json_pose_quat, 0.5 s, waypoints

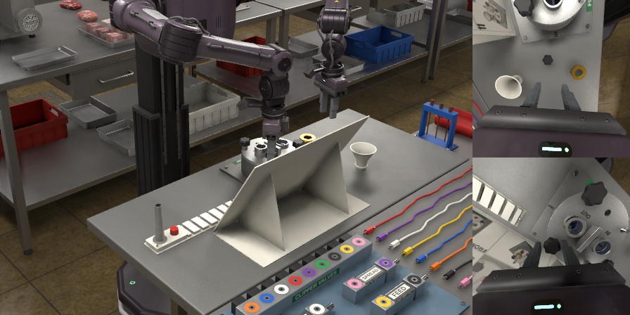R 438 -7 110, 1 0 -100, -65 76 0, 40. L 412 261 152, 1 -1 -100, -97 25 -1, 41. Base. Camera 1596 -1192 1013, -65 59 -49, 67 75 1
{"right": {"position": [0.438, -0.007, 0.110], "rotation": [0.003, -0.349, 0.937, -0.001], "gripper": 0.040}, "left": {"position": [0.412, 0.261, 0.152], "rotation": [0.001, -0.613, 0.790, -0.004], "gripper": 0.041}, "base": [0.000, 0.000, 0.000]}

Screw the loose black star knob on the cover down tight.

{"right": {"position": [0.437, -0.007, 0.109], "rotation": [0.001, -0.810, 0.586, 0.000], "gripper": 0.039}}
